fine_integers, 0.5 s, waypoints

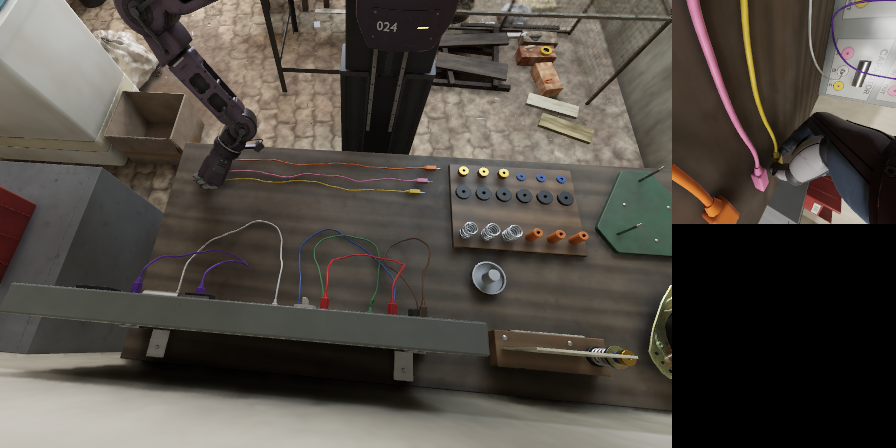R 272 -465 12, -8 -76 -64, 99 -1 -11, 4, tips 12 28 105, 13 51 106, 6 37 62, -8 34 55, -18 33 50. Base. Camera 651 -64 739, -36 -6 -93, -9 100 -3
27198,-46509,1164,16987,17698,-9091,368,1234,2762,10466,1287,5073,10613,556,3706,6217,-818,3402,5519,-1772,3294,4997,0,0,0

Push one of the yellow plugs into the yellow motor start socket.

27083,-46500,1601,17012,17797,-9117,0,1312,3801,10116,1493,3856,10173,555,3706,5917,-818,3402,5219,-1772,3294,4797,7,-3,5
